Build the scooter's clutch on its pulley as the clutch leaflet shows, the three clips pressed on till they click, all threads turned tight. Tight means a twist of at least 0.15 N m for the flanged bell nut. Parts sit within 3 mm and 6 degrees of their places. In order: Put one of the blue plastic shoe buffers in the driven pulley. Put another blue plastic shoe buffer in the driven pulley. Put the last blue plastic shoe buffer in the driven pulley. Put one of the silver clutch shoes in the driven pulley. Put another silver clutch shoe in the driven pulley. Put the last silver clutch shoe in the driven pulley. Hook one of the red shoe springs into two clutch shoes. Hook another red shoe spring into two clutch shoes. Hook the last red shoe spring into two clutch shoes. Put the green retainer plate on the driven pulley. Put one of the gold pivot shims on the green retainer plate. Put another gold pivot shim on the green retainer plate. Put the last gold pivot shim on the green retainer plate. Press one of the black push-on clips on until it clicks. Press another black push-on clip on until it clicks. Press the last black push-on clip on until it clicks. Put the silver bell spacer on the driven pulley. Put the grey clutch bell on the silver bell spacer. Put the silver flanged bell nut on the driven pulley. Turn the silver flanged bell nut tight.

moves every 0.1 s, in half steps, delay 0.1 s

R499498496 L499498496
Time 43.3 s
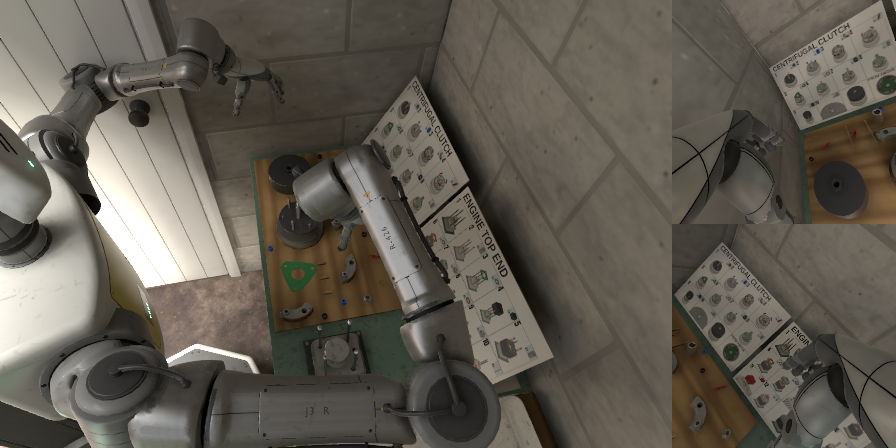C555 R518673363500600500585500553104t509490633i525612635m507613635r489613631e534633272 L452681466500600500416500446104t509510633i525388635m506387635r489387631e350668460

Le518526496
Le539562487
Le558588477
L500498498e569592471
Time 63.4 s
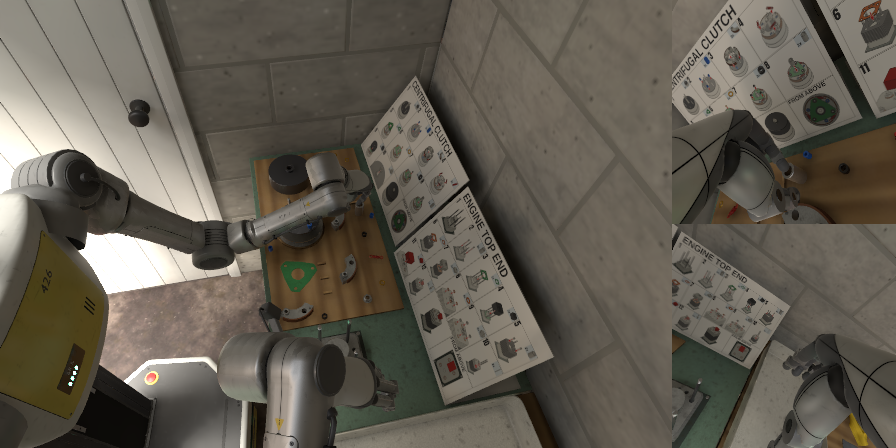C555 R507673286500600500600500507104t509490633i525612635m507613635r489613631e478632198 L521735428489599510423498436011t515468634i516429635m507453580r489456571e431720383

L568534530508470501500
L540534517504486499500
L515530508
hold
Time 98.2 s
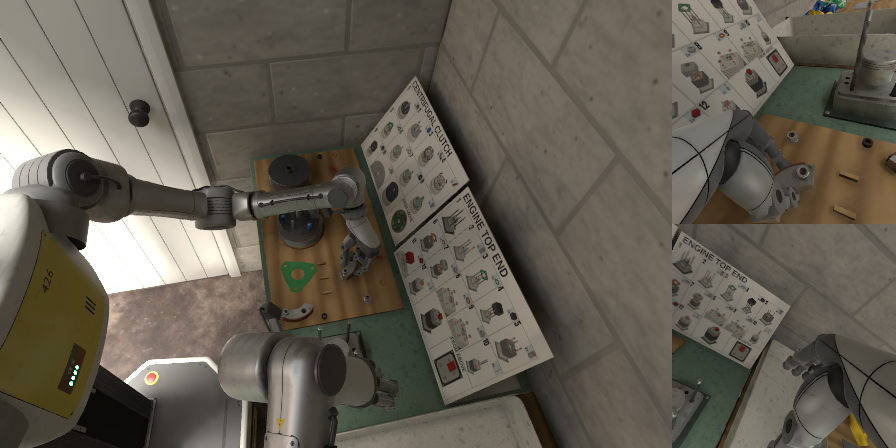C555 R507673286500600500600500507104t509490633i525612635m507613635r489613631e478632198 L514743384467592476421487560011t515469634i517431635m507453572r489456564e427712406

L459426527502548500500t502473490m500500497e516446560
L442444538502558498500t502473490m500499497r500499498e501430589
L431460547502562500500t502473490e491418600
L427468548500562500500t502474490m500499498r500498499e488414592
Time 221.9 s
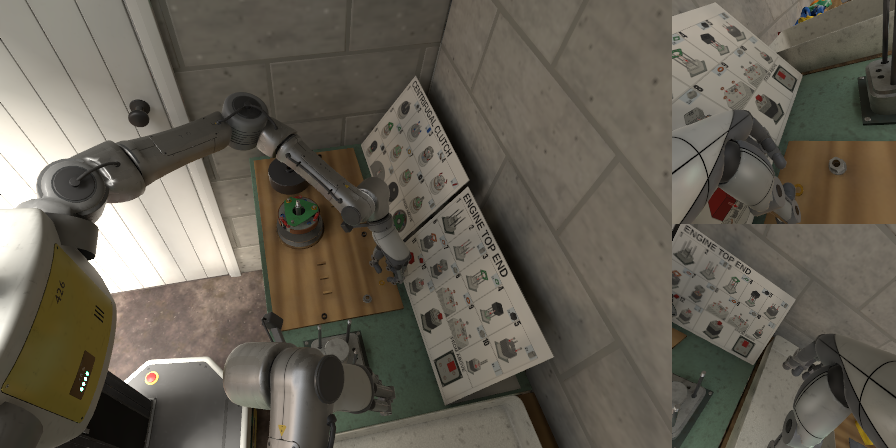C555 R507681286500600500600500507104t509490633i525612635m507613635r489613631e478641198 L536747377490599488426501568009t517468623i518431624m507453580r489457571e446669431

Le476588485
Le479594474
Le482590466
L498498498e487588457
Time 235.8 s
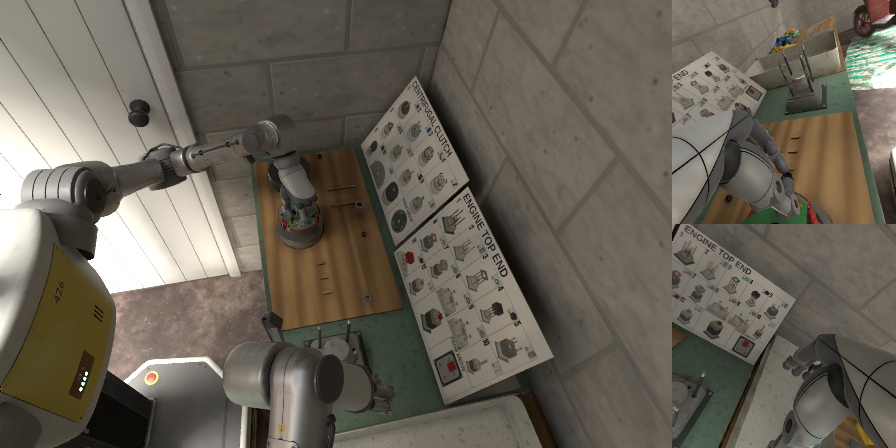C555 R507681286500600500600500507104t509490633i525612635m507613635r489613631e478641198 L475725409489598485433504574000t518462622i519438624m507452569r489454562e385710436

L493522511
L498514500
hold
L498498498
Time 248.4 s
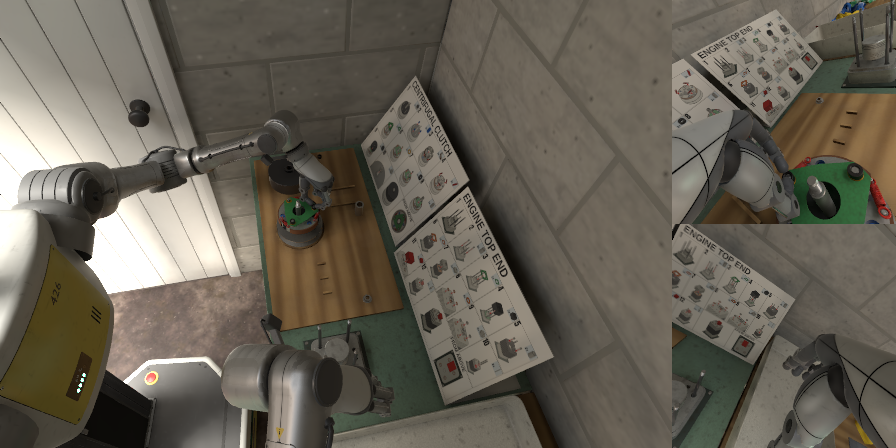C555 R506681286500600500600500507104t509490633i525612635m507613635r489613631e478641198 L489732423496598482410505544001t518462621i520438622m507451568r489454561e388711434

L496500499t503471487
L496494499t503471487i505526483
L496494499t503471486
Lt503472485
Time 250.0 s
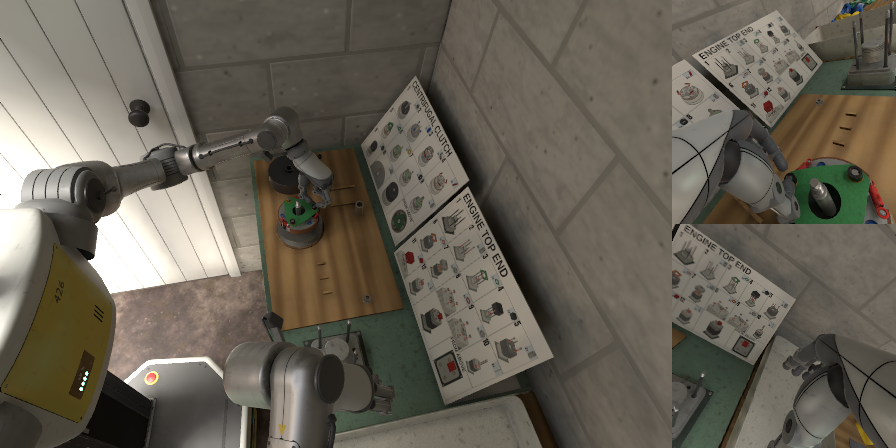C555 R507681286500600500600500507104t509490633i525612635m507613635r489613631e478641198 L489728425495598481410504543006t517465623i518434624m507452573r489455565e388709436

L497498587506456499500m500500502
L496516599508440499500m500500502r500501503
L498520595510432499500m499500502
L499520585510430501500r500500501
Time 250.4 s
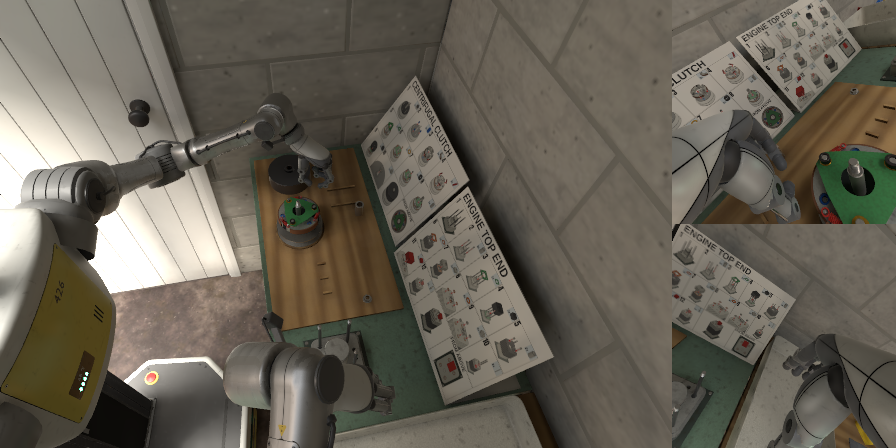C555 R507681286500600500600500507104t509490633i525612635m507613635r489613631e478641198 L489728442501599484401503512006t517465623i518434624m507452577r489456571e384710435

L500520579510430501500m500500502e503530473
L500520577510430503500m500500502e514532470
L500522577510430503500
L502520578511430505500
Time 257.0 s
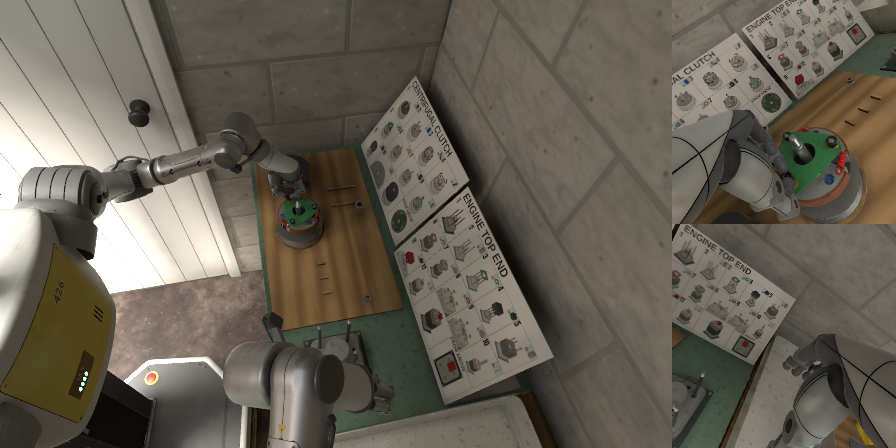C555 R507681286500600500600500507104t509490633i525612635m507613635r489613631e478641198 L470730429503599490400504505001t518462622i519438624m507451569r489454562e364716428

L498504498
hold
hold
hold
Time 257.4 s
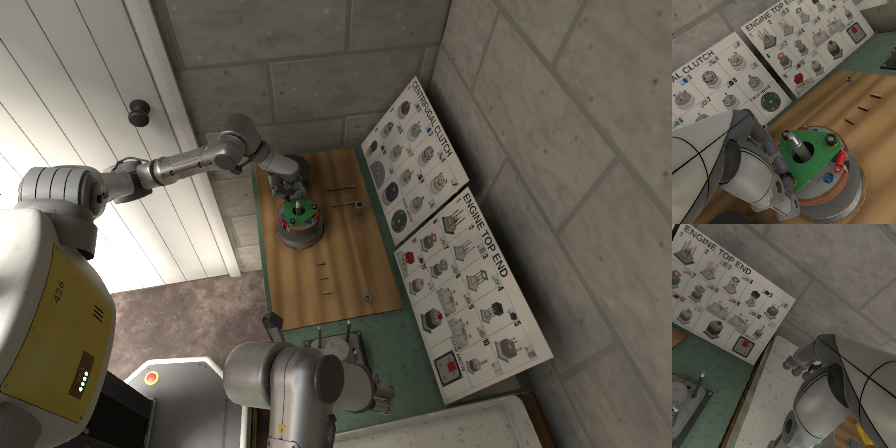C555 R507681286500600500600500507104t509490633i525612635m507613635r489613631e478641198 L470731429503599490400504505001t518462622i519438624m507451569r489454562e364716428

L498506498t501488496i502511495m500501502r500500501
L498512498t502479491i504519489
L498514498t503472486i506526483m500500501r500499500
L498518496t503472486m500499498r500499499
L498524496t503472486r500499498
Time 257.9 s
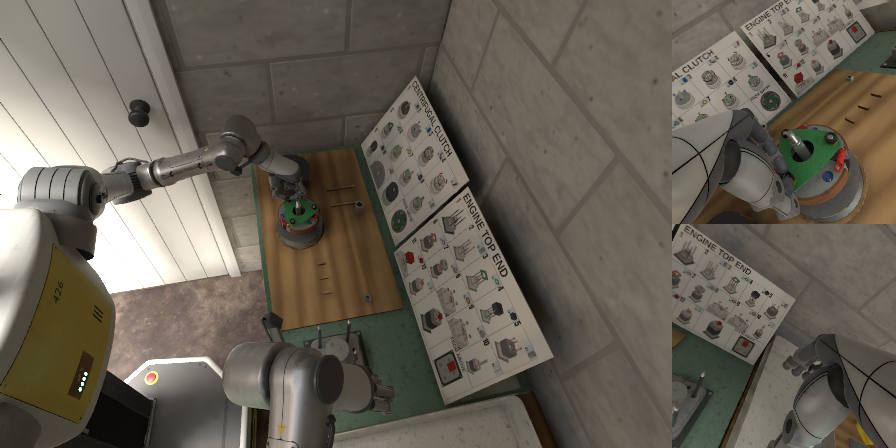C555 R506681286500600500600500507104t509490633i525612635m507613635r489613631e478641198 L471732429504599490400505505000t518461622i519438624m507452571r489454562e364717427

L498530498t503472487i506527482
Lt503472488m500500499
Lt503472488i506526483r500500499
L498518496t503472488m500500499
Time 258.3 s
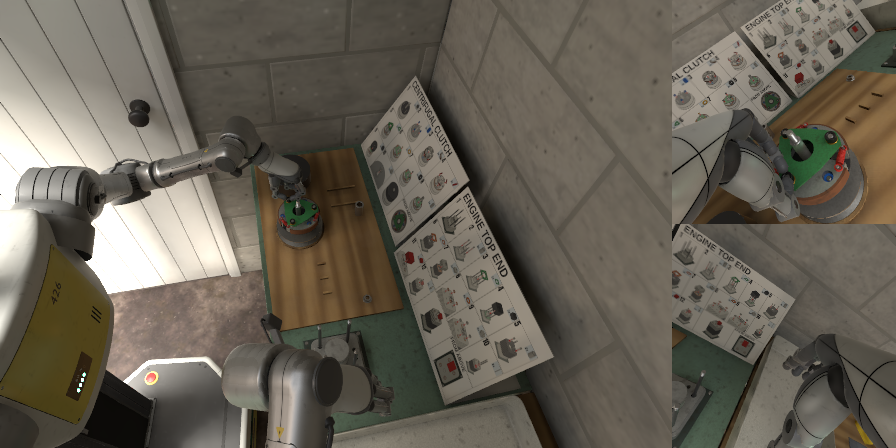C555 R506681286500600500600500507104t509490633i525612635m507613635r489613631e478641198 L471732429505599490400505505001t518462621i519438623m507451568r489453561e364717427

L496506497t503472488
L496498497t503472488
L498492496t503472487
L498492496t503472487
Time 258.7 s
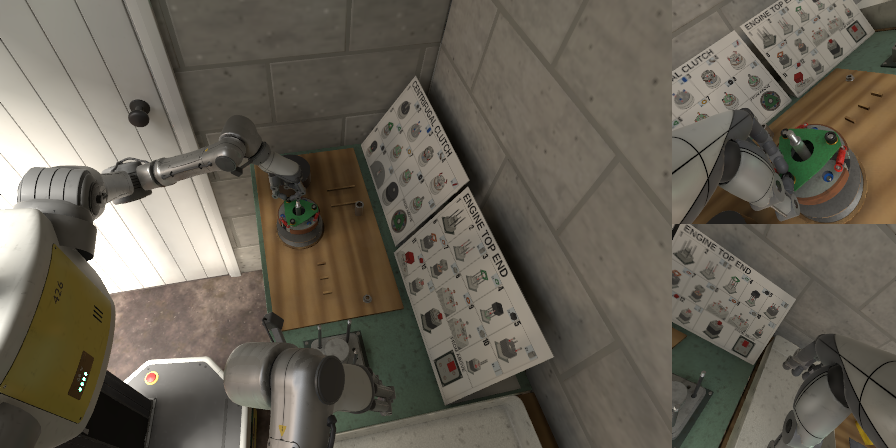C555 R507682286500600500600500507104t509490633i525612635m507613635r489613631e478641198 L471732429503599490400504505001t518462622i519438624m507451568r489453560e364717428

Lt503472486
Lt503472486
Lt503472485i506527481
Lt502479490i504521487
L498492496t501492497i502508496
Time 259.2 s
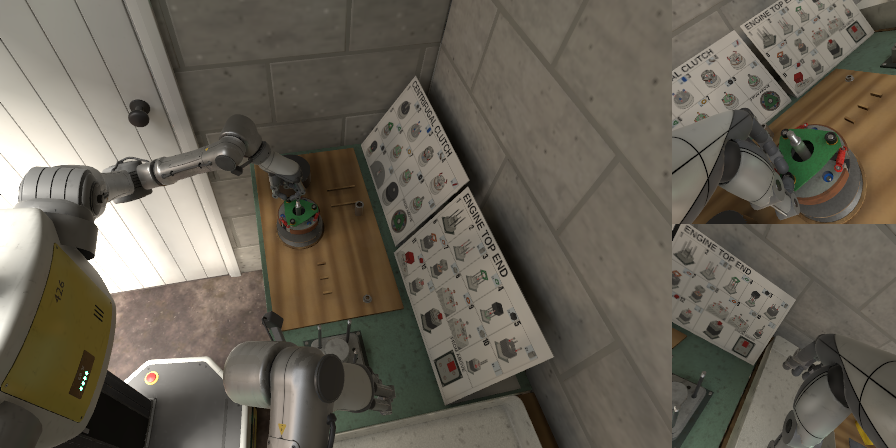C555 R507681286500600500600500507104t509490633i525612635m507613635r489613631e478641198 L471732429503599490400504505000t518461623i519438624m507451568r489453560e364716428

Lt500501500i499500500
L498492496i499499500
L498490496t500502500
Li500498500m500500501r500500501
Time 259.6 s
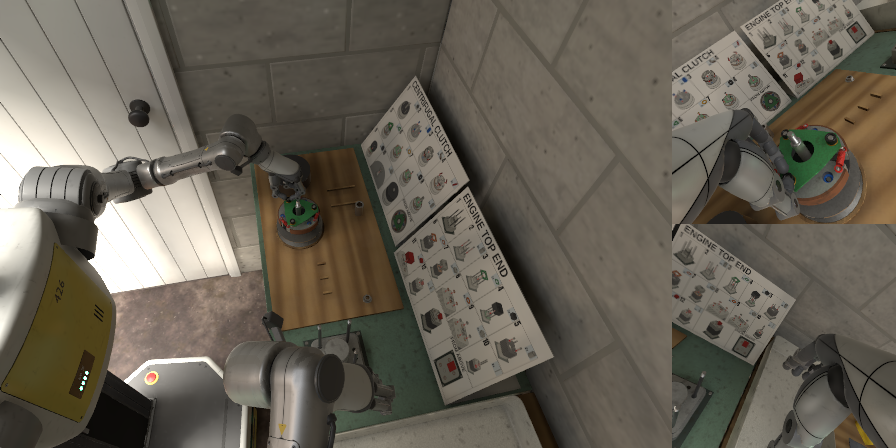C555 R507681286500600500600500507104t509490633i525612635m507613635r489613631e478641197 L470731429503599490400504505001t518462623i519438624m507451568r489453560e364716428

L500494500t500503500i500496500m500501506r500502505
L500478500m500502508
L498462498m500502508r500501506
L498468498m500500506r500501506
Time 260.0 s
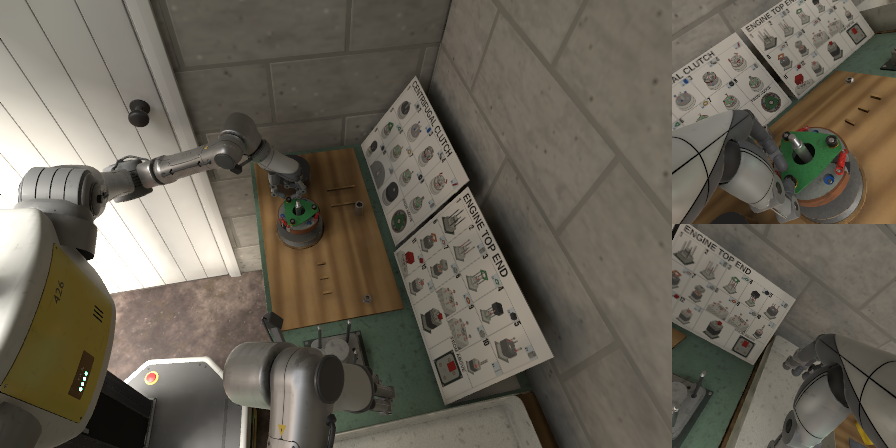C555 R507681286500600500600500507104t509490633i525612635m507613635r489613631e478641198 L471728429503599490400504505005t517465623i519434624m507453574r489455565e365714430

Lm500500502r500501505
Lm500500502r500501504
Lm500500502
hold
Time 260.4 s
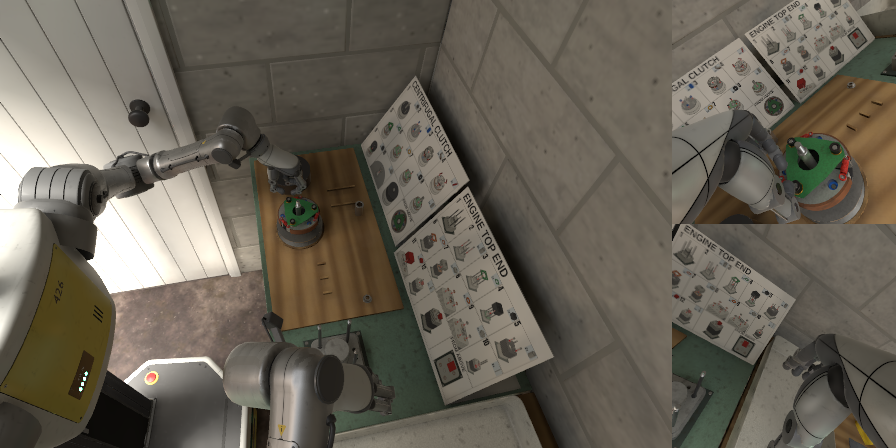C555 R507681286500600500600500507104t509490633i525612635m507613635r489613631e478641198 L471725429503599490400504505005t517465623i519433624m507454578r489456571e365714431

Lt499503503i499495504m499499506
Lt497515510i500481511m499496523
Lt494532512i502466511m498474545
Lt493538507i505466506m498450547
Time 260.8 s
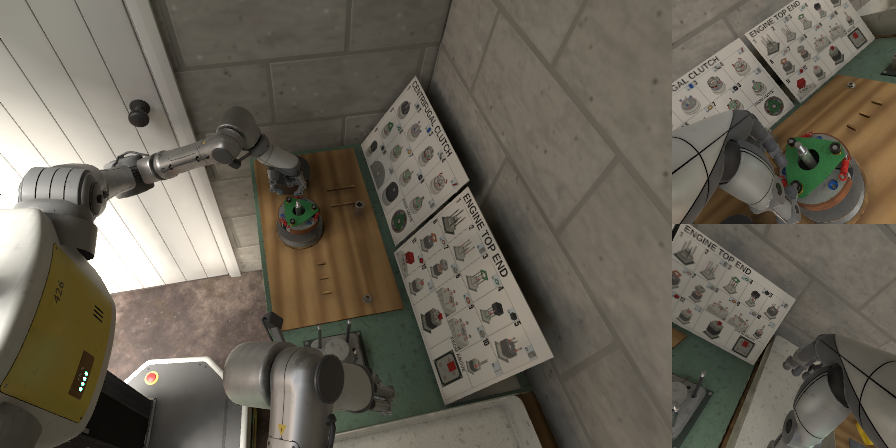C555 R507681286500600500600500507104t509490633i525612635m507613635r489613631e478641198 L471725429503599490400504505032t514479633i518414635m506449605r489456571e365714431

Lt495530500i506477500m500440530
Li505488499m502462510
Lt499507498i503494499m502480501
hold
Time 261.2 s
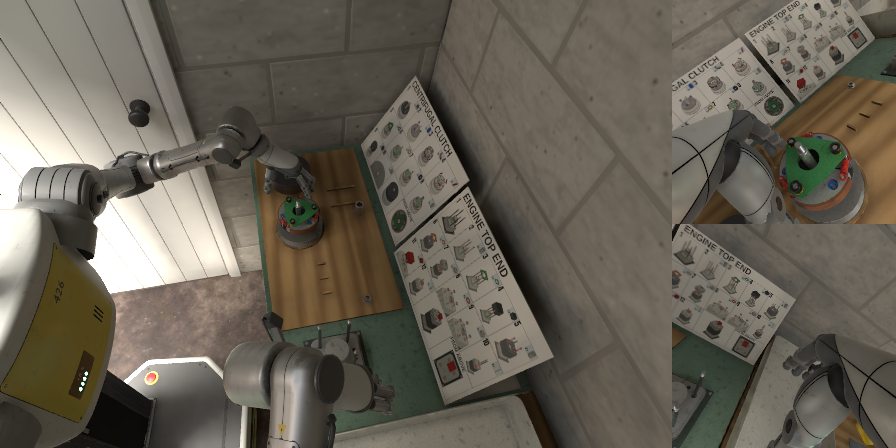C555 R507681286500600500600500507104t509490633i525612635m507613635r489613631e478641198 L471725429503599490400504505103t509509633i525389635m506392635r489456571e365714431

Lt500501500
L500496498t501495501i500503501m500502500
L512484498t501491501i500506501m500507500
L529476502500502500500t502489501i500509500m500510500
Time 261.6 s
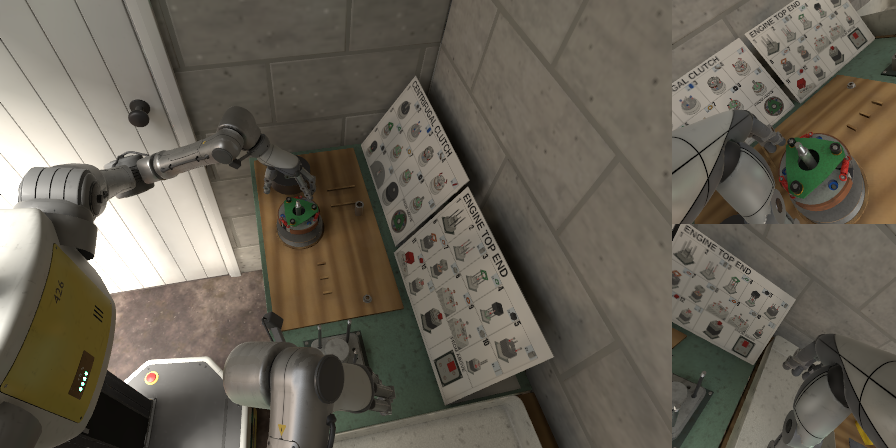C555 R507681286500600500600500507104t509490633i525612635m507613635r489613631e478641198 L471724429503599490400504505098t509505634i525391636m506391635r489456571e366714431

L551484506502504502500t502489500i500510499m500511500
L566500508504504501500t502490500i500509499m500511500e572496511
L573512507504506501500t502490500i500509500m500511500
L573516507506508499500t502489500i500510500m500511500
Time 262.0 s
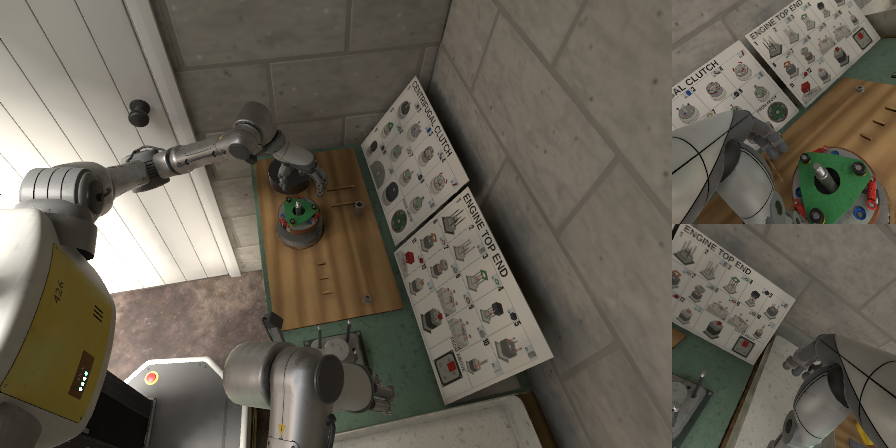C555 R507681286500600500600500507104t509490633i525612635m507613635r489613631e478641198 L484724431501600491400502509072t512492634i525404635m506405635r489456571e379712434

L571516507506508499500t502489500i500511500m500511500
L571516505506508499500t502490500i500511500m500511500
L571518505506508499500t501491500i500511500m501510500
L573518507508510499500t500498500i500505500m501505500
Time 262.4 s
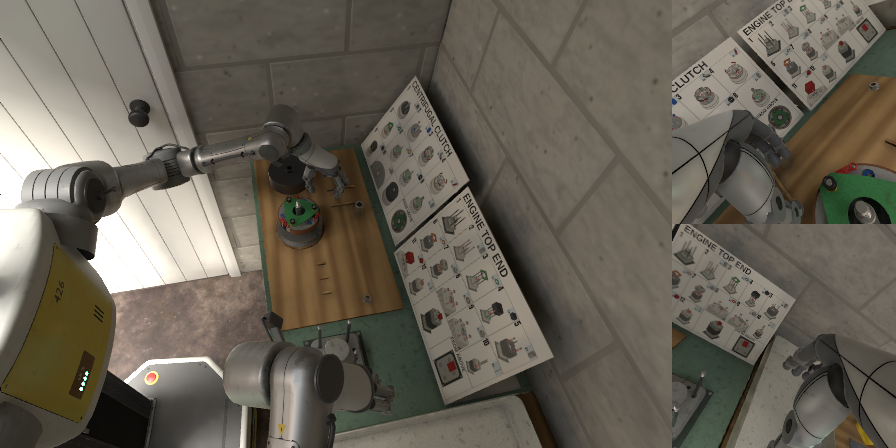C555 R507681286500600500600500507104t509490633i525612635m507613635r489613631e478641198 L499728433500600495401501515045t514480634i525417635m507419635r489456571e393710435

L571518507508508499500t500498500i500505500m500503500
L571518507506508499500t500501500i501500500
L569520507504506499500t501490498i500505499m500506498r500500499
L565522506504506499500t500499500i500501500m500501500r501500500
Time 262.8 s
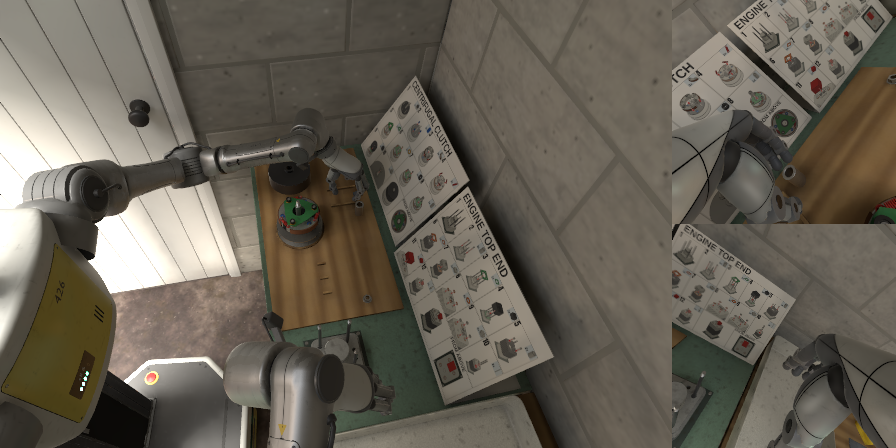C555 R507681286500600500600500507104t509490633i525612635m507613635r489613631e478641198 L514732435499600498402499521039t514477634i526421635m507423635r489456571e407707433

L549526504t500497500i500501500m500501500
L528528500t499503501m500498501
L510518501r499500500
Lm500499500r499500500
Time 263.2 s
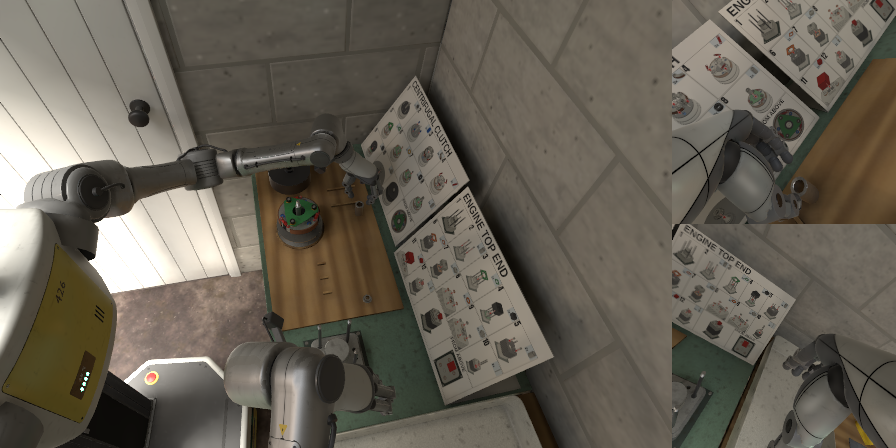C555 R507681286500600500600500507104t509490633i525612635m507613635r489613631e478641198 L522738436499600500402499522037t514476634i526422635m507423635r490456571e413707431

hold
L498498496
hold
hold
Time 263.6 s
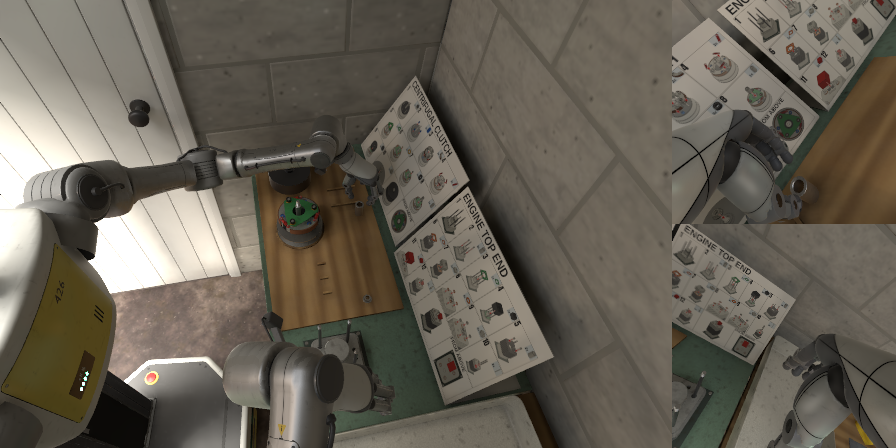C555 R507681286500600500600500507104t509490633i525612635m507613635r489613631e478641198 L522738436499600500402500522038t514476634i526422635m507423635r489456571e413707431

Le513516478
L500496498e524536455
Le536546437
L500498498502500500500e541544428
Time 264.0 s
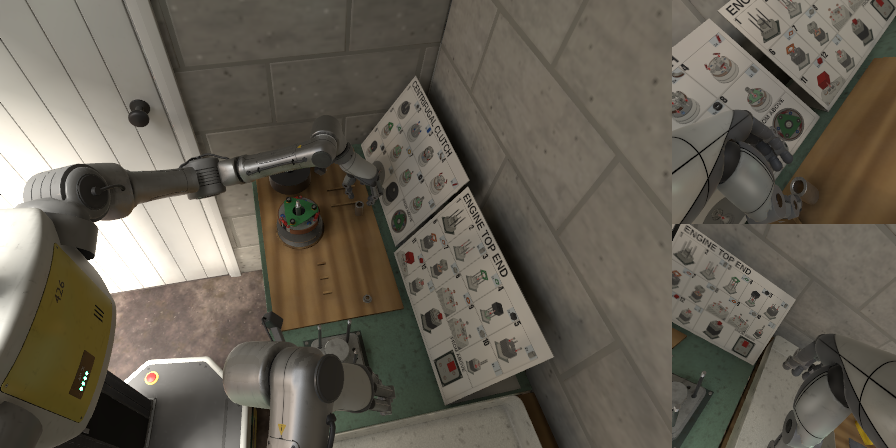C555 R507681286500600500600500507104t509490633i525612635m507613635r489613631e478641198 L522738436500600499402500522038t514476634i526422635m507423635r489456571e417713424

Le545538426
Le547530427
Le538518447
hold
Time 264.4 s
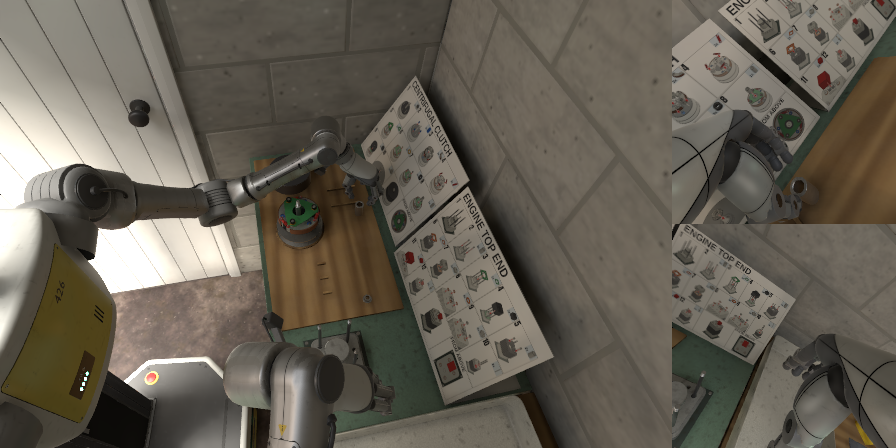C555 R507681286500600500600500507104t509490633i525612635m507613635r489613631e478641198 L522738436500600500402500522038t514476634i526422635m507423635r489456571e424720410

L498496498
hold
hold
L498518498
L496536499
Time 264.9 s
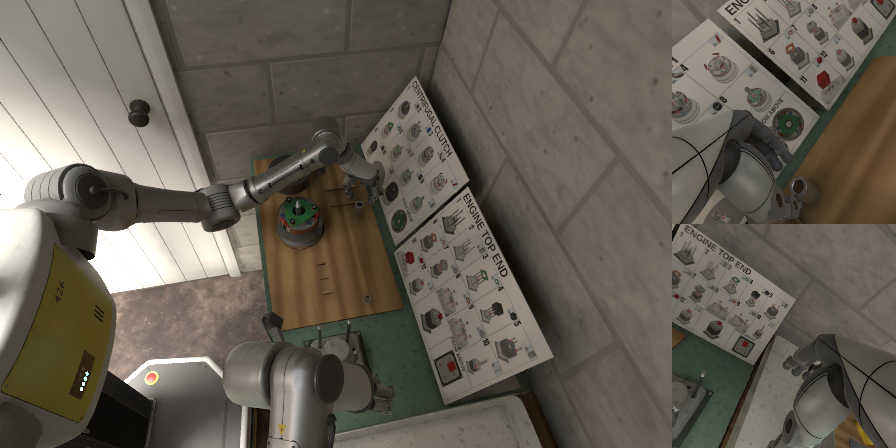C555 R507681286500600500600500507104t509490633i525612635m507613635r489613631e478641198 L522738436500600500402500522038t514476634i526422635m507423635r489456571e425720410

L496538499
L498526498
L498512498
hold
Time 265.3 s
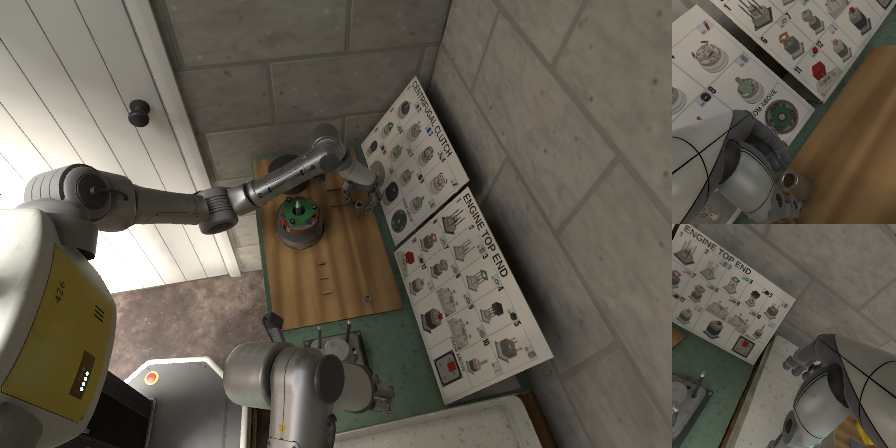C555 R507681286500600500600500507104t509490633i525612635m507613635r489613631e478641198 L521745436500600500402500522038t514476634i526422635m507423635r489456571e423722409

L498498498500498500500
hold
hold
Lt500498500i500501500m500501500
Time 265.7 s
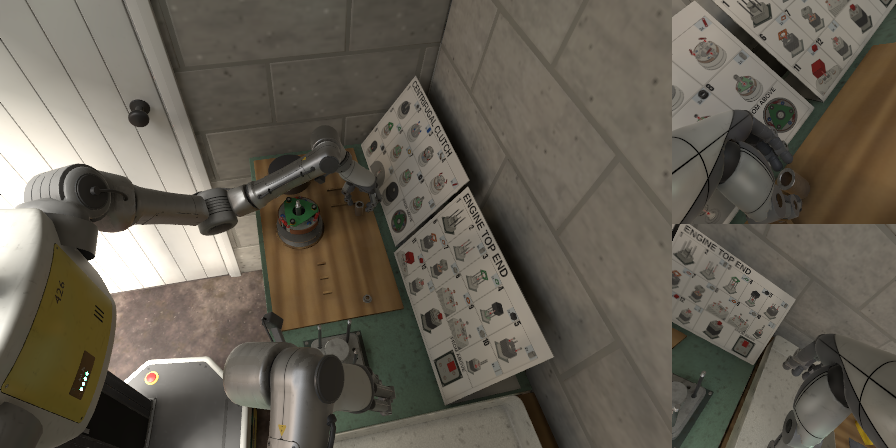C555 R507681286500600500600500507104t509490633i525612635m507613635r489613631e478641198 L521746436500600500402500521037t514476634i526423635m507423635r489456571e423722408

Lt501495500i500504500m500505500
hold
Lt501496500i500504500m500505500
Lt501496500i500504500m500505500
Li500504500m500505500
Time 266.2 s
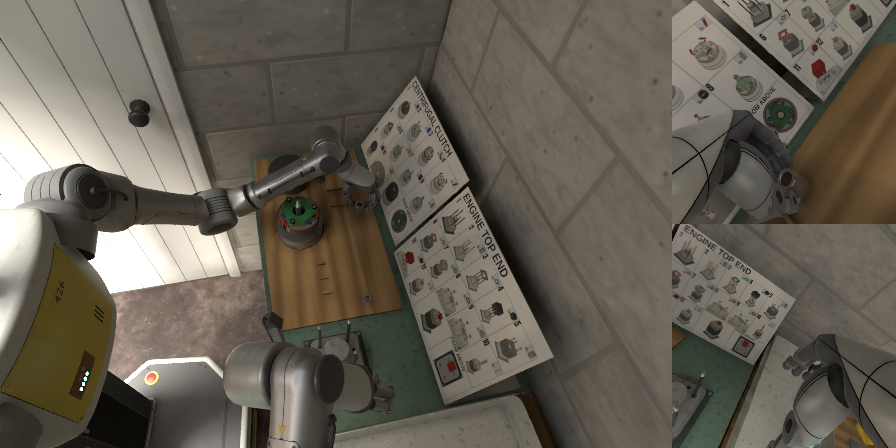C555 R507681286500600500600500507104t509490633i525612635m507613635r489613631e478641198 L521746436500600500402500521026t515471634i526428635m507429635r489456571e423722408

Lt501496500i500504500m500505500
Lt500501500i500504500m500505500
Li500504500m500499500
Li500504500m500499500
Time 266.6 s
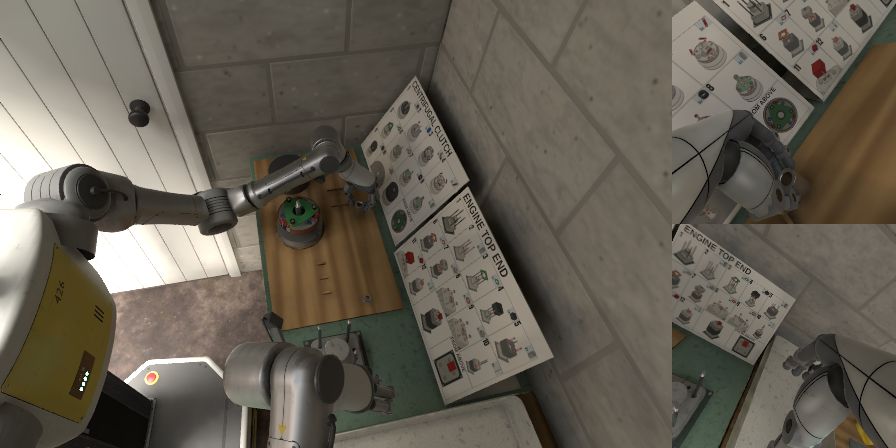C555 R507681286500600500600500507104t509490633i525612635m507613635r489613631e478641198 L521745436500600500402500521022t515471634i526433635m507433636r489456571e423722408

Li500504500
Lt500497500i499500500m500502500
Lt501492498i499502499m500504498r500500498
Lt501493499i499501499m500504499r500500497
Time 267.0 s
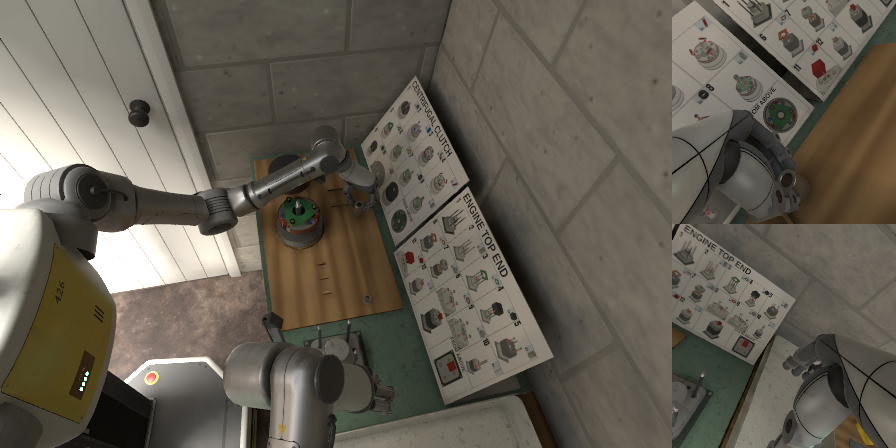C555 R507681286500600500600500507104t509490633i525612635m507613635r489613631e478641198 L521746436500600500402500521021t515470634i525433635m507433635r489456571e423722408

L498496500i500503499m500504499r500500497
L498490498t500493499i500504499r500500497
L496480499t500492498i500505499m500504498r500500497
L489460495500502500500t500492498r500500497
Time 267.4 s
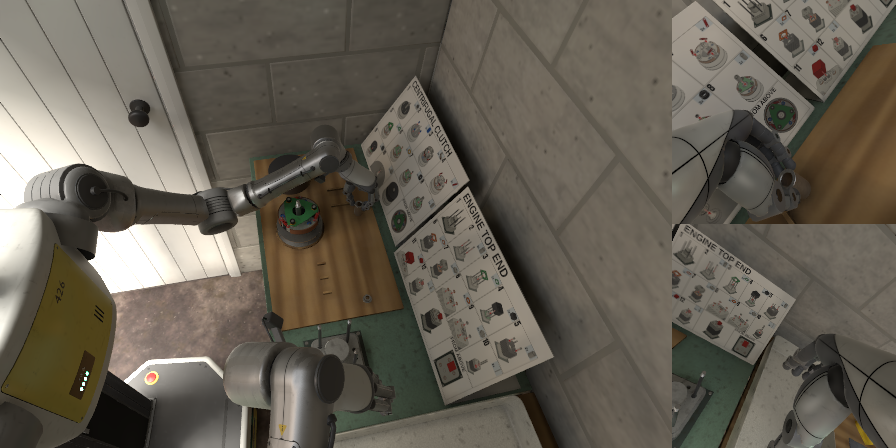C555 R507681286500600500600500507104t509490633i525612635m507613635r489613631e478641198 L521744436500600500402500521019t515469634i526434635m507433635r489456567e423721409

L479440493500504498500t500491498m500505498r500499497
L456426483500510500500t500490498i499505499r500499497
L432420474500516500500t500489497m499506498r500499497e479502513
L418420470500522500500t501488497i499506498r500499497
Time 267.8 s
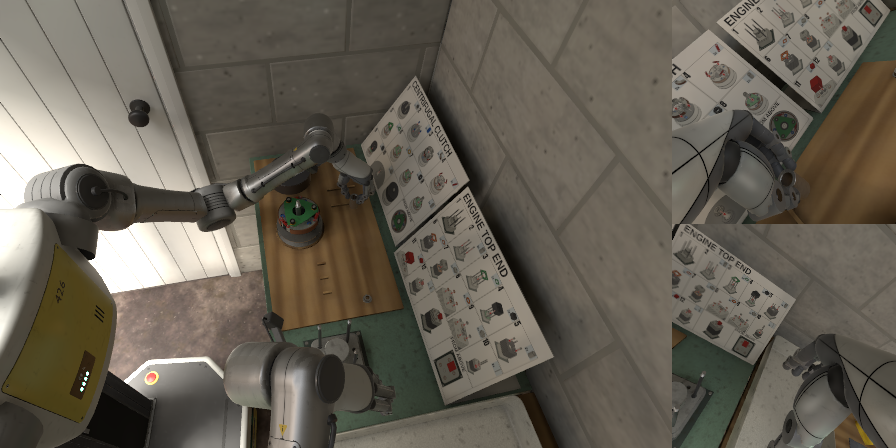C555 R507681286500600500600500507104t509490633i525612635m507613635r489613631e478641198 L513731433500600501404500527019t515469634i526434636m507433635r489455563e420721411

L413424469498524500500t501488497e460496533
L414426471498522502500t500489497r500499498e442478564
L414428471498518502500t500489497m500506498r500499499e424462584
L412428471t500489497e415450589
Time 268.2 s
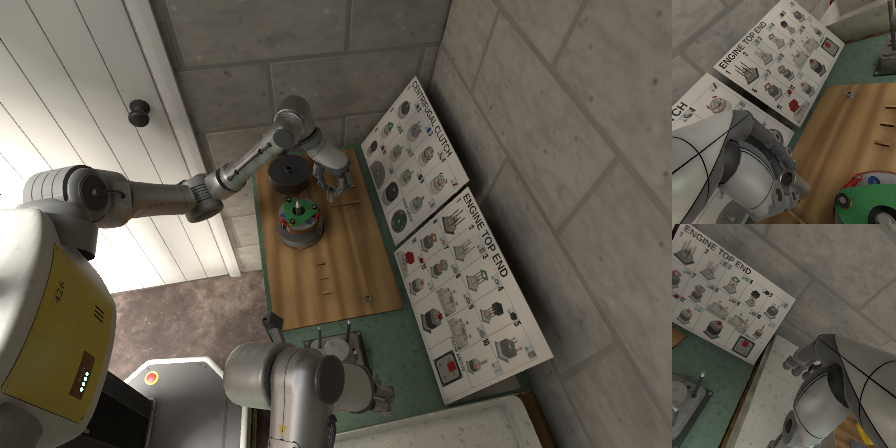C555 R507681286500600500600500507104t509490633i525612635m507613635r489613631e478641198 L496716427501600501409500541018t515468634i526435635m506433635r489454560e407718422

L411432469t500488497e408442586
L417452468t500488497e415452563
L428476471t500488497e433478531
L455508481t500488497e460506501
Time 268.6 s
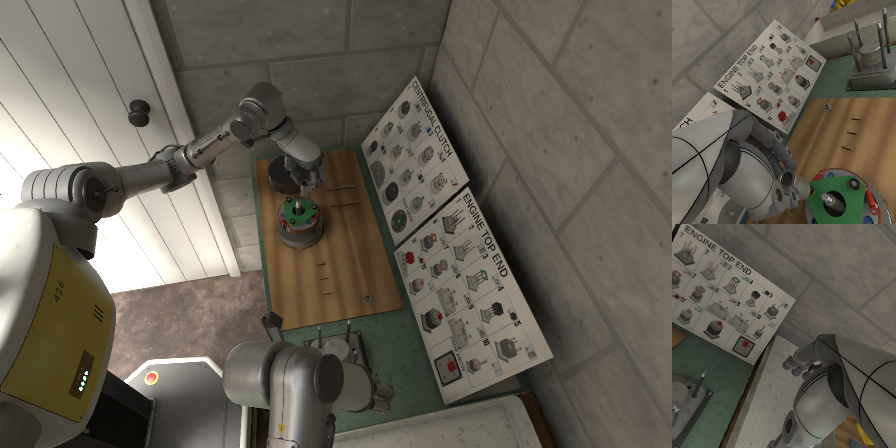C555 R507681286500600500600500507104t509490633i525612635m507613635r489613631e478641198 L480707421501600501409500542018t515468634i526435635m506434635r489454560e390710435

L483528492498502502500t500488497
L498524498t500488497
Lt500488497
Lt500488497
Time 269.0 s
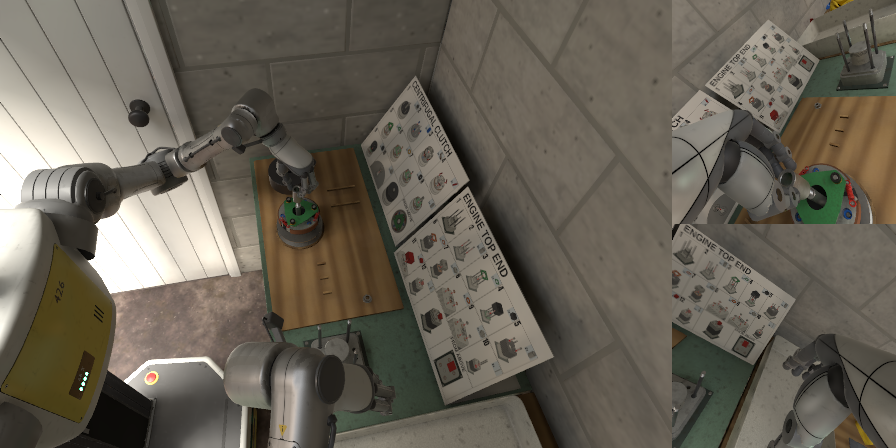C555 R507681286500600500600500507104t509490633i525612635m507613635r489613631e478641198 L478711421500600500410500543018t515468634i526435635m506434635r489454560e387712433

L496498497t500488497
Lt500488497
L498502496500500498500t500488497
L498506496498500498500t500488497
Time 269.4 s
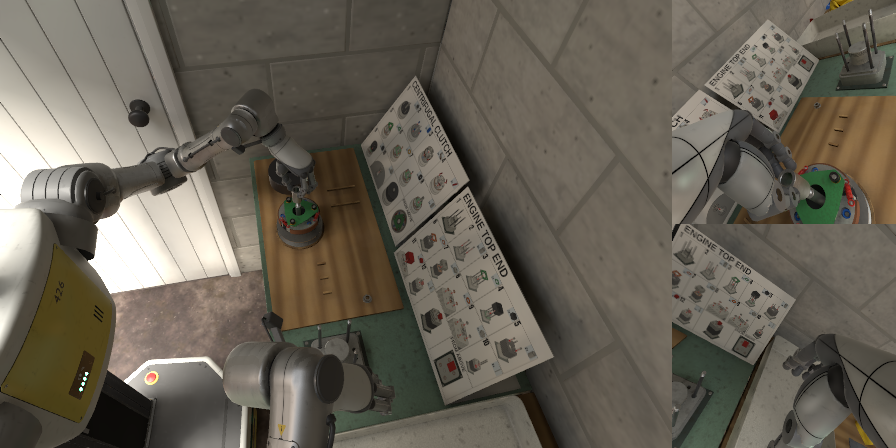C555 R507681286500600500600500507104t509490633i525612635m507613635r489613631e478641198 L478711420500600500410500543018t515468634i526435635m506434635r489454560e386713433

L498512496t500488497
L498516496t500488497
L498518496t499488497
L498518498t499488497
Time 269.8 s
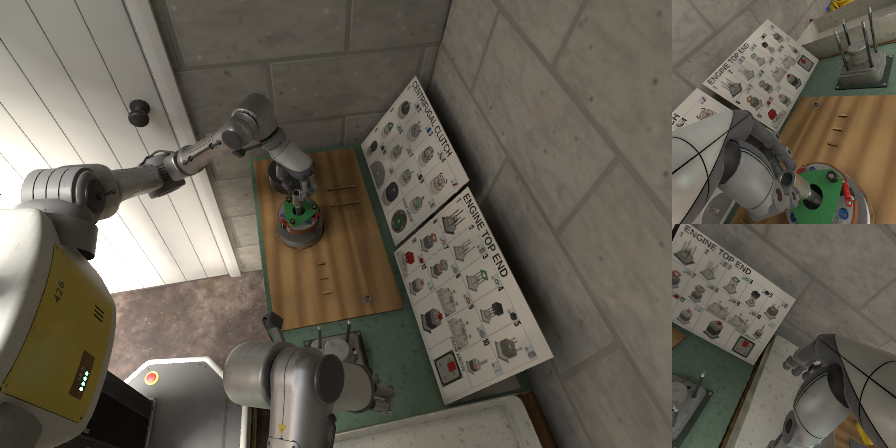C555 R507681286500600500600500507104t509490633i525612635m507613635r489613631e478641198 L478715420500600499410501543018t515468634i526435635m506434635r489454560e385714432

L498514498t499488497
L500514498t499488497
L500520498t499488497
L498528498t499488497
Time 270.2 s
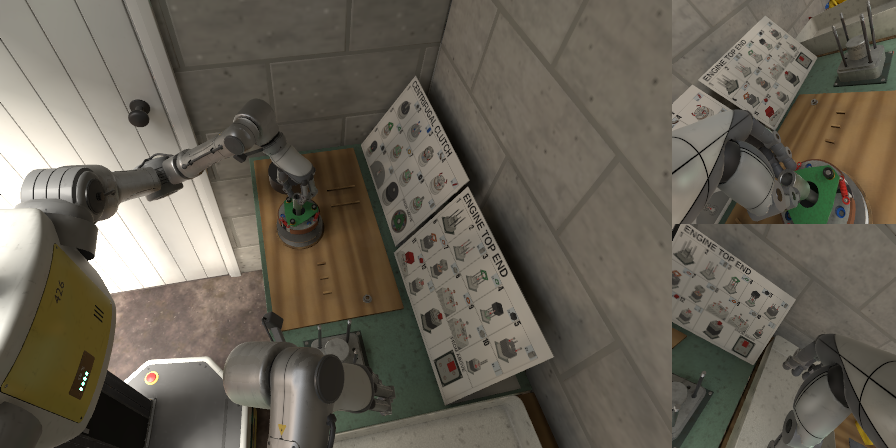C555 R507681286500600500600500507104t509490633i525612635m507613635r489613631e478641198 L478719420500600499410501543018t515469634i526435635m506434635r489454560e383716430

L498534498t499488497
L498534496t499488497
L498532496t499488497
L498526498t499488497e496516482
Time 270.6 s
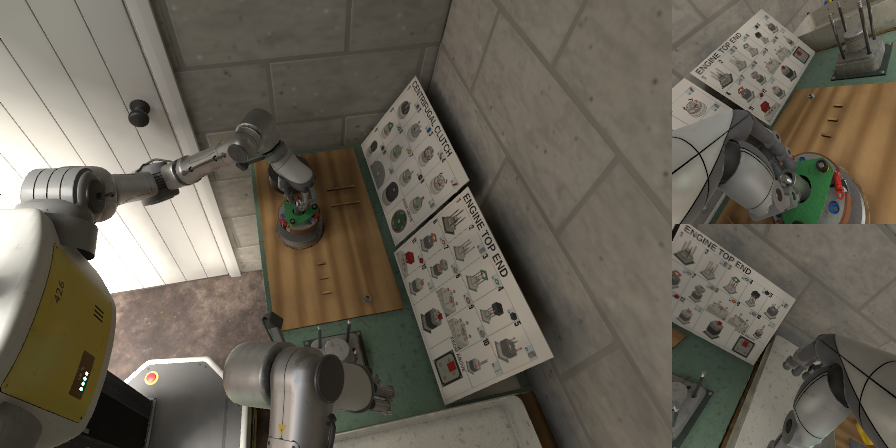C555 R507681286500600500600500507104t509490633i525612635m507613635r489613631e478641198 L478726420500600499410501543018t515469634i526435635m506434635r489454560e380719428

L498520498t499488497e498512486
L498512496t499488497
Lt499488497
Lt499488497
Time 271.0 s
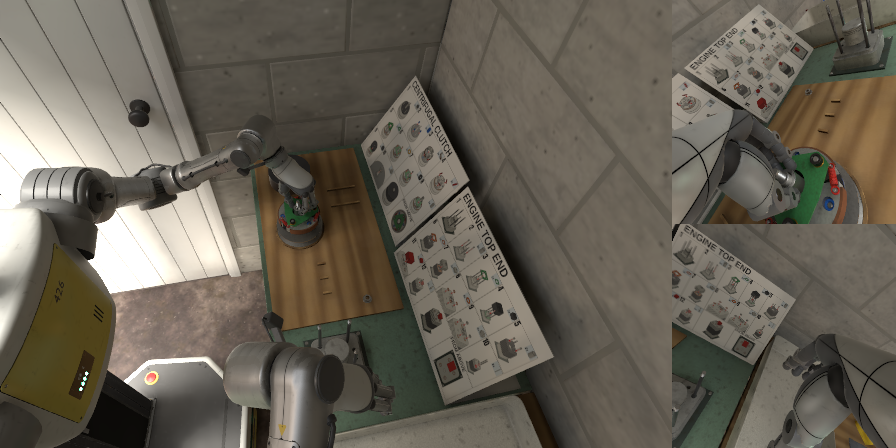C555 R507681286500600500600500507104t509490633i525612635m507613635r489613631e478641198 L478730420500600499410501543018t515468634i526435635m506434635r489454560e380720426

Lt499488497
Lt499488497
Lt499491498i499504499m500505498
L498498498t500497499i500501499m500502499
Lt500501500i500499500m500499500
hold
Li500499500m500499500
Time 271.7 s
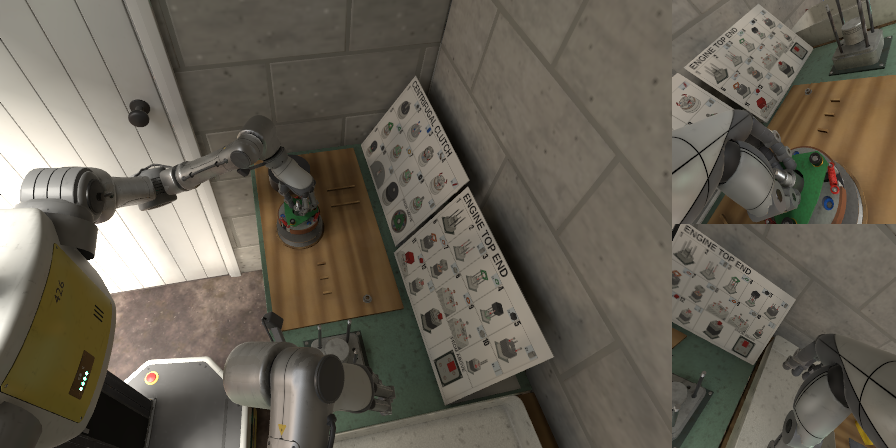C555 R507681286500600500600500507104t509490633i525612635m507613635r489613631e478641198 L478730420500600499410501543021t515470634i526434635m506432636r489454560e380720426

Lt500501500i500499500m500499500
Lt500503500i500497500m500497500
Lt499506499i500492500m500493499r500501503
Lt499504500m500494500r500502506
Lt500501500m500496500r500503507
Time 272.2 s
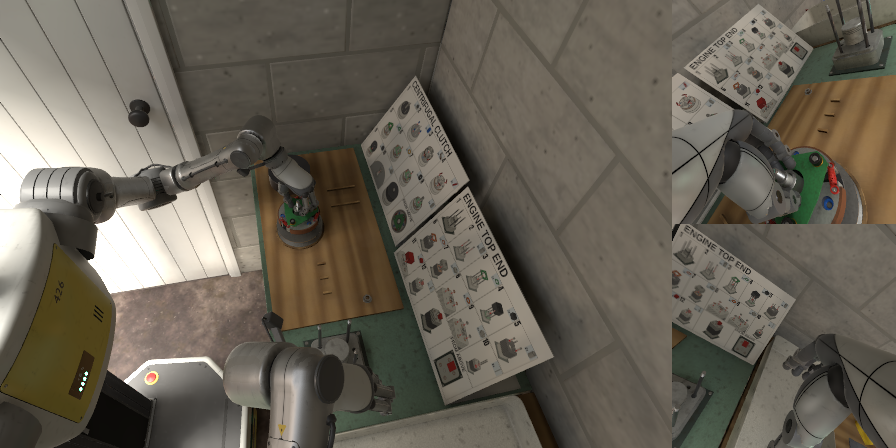C555 R507681286500600500600500507104t509490633i525612635m507613635r489613631e478641198 L478730420500600499410501543030t515474634i526428635m506427635r489454562e380720426

L498494498i499498500r500502507
L498478498r500501505
L498460498
L498454498
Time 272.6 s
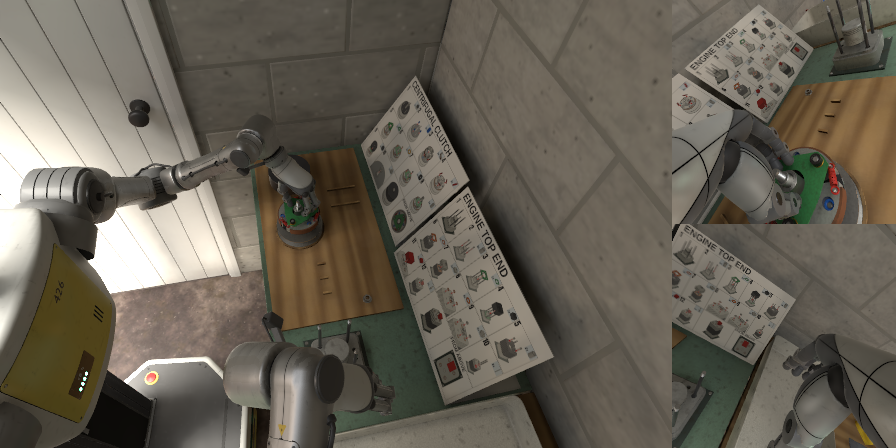C555 R507681286500600500600500507104t509490633i525612635m507613635r489613631e478641198 L478727420500600499410501543033t514474634i525425635m507425635r489457570e381719427

L498460498r500500501
L500476498
hold
hold
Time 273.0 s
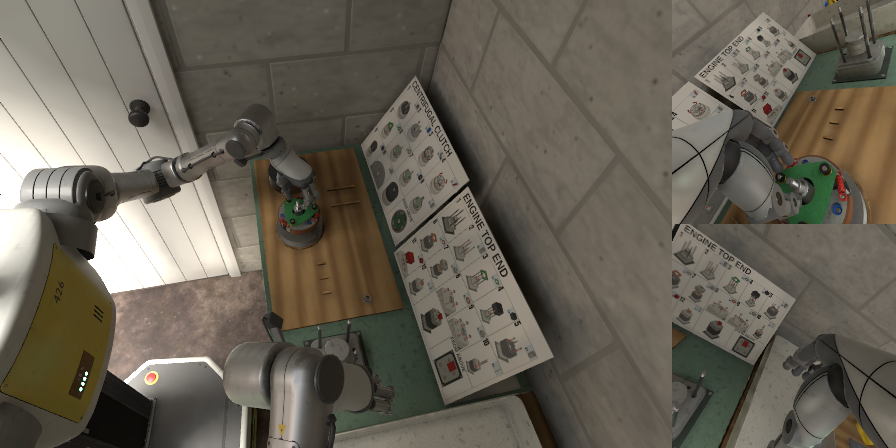C555 R507681286500600500600500507104t509490633i525612635m507613635r489613631e478641198 L478721420500600499410501543033t515474634i525425635m507425635r489457571e382717429

L498498498
Li500499500
Lt499507501i501489500m500495500r500500501
Lt495528501i501466496m501477499r500499513
Lt493551491i500450487m500459493r498474542
Lt493551485i499449480m500448483r498426546
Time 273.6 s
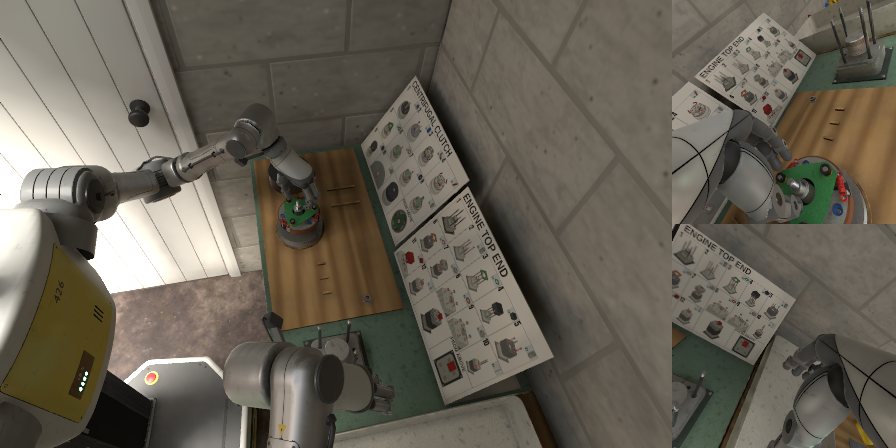C555 R507681286500600500600500507104t509490633i525612635m507613635r489613631e478641198 L478721420500600499410501543069t511491636i526403634m507411635r489457580e382717429

Lt496538479i498468483m499458480r499405521
Lt498519486i499482488r502428496
Li500493494m500488491r502468487
Lr501490493
